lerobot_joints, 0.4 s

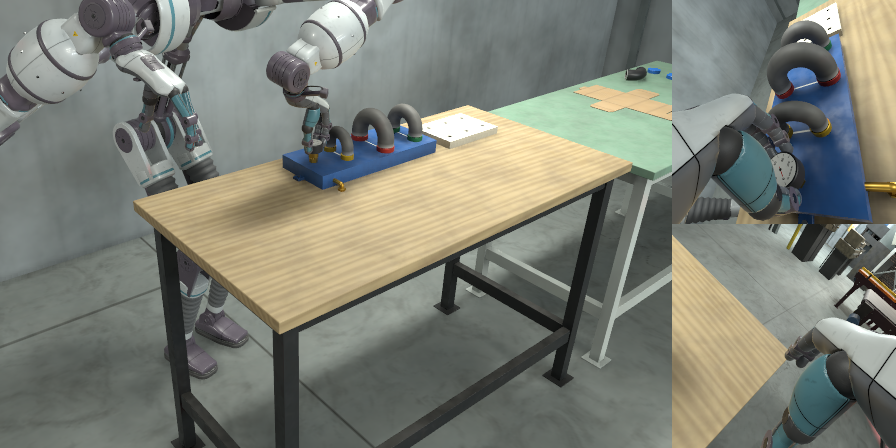R joints 1 62 53 132 74 -92 19, 461 -519 1129, 0 0 -100, 100 0 0, 119, tips 21 -14 152, 30 130 154, 6 130 155. L joints 125 11 -114 116 103 -99 -160, 481 -14 946, 0 -2 -100, 16 -99 1, 45, tips 21 -24 153, 35 -88 154, 9 -90 155. Torso joints 472. Base. Camera 1453 -1442 1640, -47 74 -48, 84 54 2
{"right_j1.pos": 1.4, "right_j2.pos": 62.3, "right_j3.pos": 53.1, "right_j4.pos": 132.1, "right_j5.pos": 73.7, "right_j6.pos": -92.4, "right_j7.pos": 18.6, "right_grip.pos": 100, "right_thumb_x.pos": 21.3, "right_thumb_y.pos": -13.6, "right_thumb_z.pos": 151.9, "right_index_x.pos": 30.0, "right_index_y.pos": 129.6, "right_index_z.pos": 153.6, "right_middle_x.pos": 5.7, "right_middle_y.pos": 130.3, "right_middle_z.pos": 154.5, "left_j1.pos": 124.7, "left_j2.pos": 11.1, "left_j3.pos": -114.2, "left_j4.pos": 116.1, "left_j5.pos": 103.4, "left_j6.pos": -99.4, "left_j7.pos": -159.9, "left_grip.pos": 38, "left_thumb_x.pos": 21.0, "left_thumb_y.pos": -24.0, "left_thumb_z.pos": 153.2, "left_index_x.pos": 34.5, "left_index_y.pos": -88.4, "left_index_z.pos": 154.5, "left_middle_x.pos": 8.8, "left_middle_y.pos": -90.1, "left_middle_z.pos": 154.9, "t1.pos": 472.3, "forward.pos": 0.0, "left.pos": 0.0, "turn_left.pos": 0.0}

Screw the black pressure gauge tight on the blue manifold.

{"right_j1.pos": 1.4, "right_j2.pos": 62.3, "right_j3.pos": 53.1, "right_j4.pos": 132.1, "right_j5.pos": 73.7, "right_j6.pos": -92.4, "right_j7.pos": 18.6, "right_grip.pos": 100, "right_thumb_x.pos": 21.2, "right_thumb_y.pos": -13.5, "right_thumb_z.pos": 151.9, "right_index_x.pos": 30.0, "right_index_y.pos": 129.5, "right_index_z.pos": 153.6, "right_middle_x.pos": 5.7, "right_middle_y.pos": 130.2, "right_middle_z.pos": 154.5, "left_j1.pos": 125.5, "left_j2.pos": 10.4, "left_j3.pos": -114.7, "left_j4.pos": 118.1, "left_j5.pos": 100.0, "left_j6.pos": -99.7, "left_j7.pos": -163.7, "left_grip.pos": 41, "left_thumb_x.pos": 20.2, "left_thumb_y.pos": -22.4, "left_thumb_z.pos": 153.3, "left_index_x.pos": 33.8, "left_index_y.pos": -90.3, "left_index_z.pos": 154.8, "left_middle_x.pos": 8.8, "left_middle_y.pos": -91.9, "left_middle_z.pos": 155.4, "t1.pos": 472.4, "forward.pos": 0.1, "left.pos": 0.1, "turn_left.pos": 0.0}
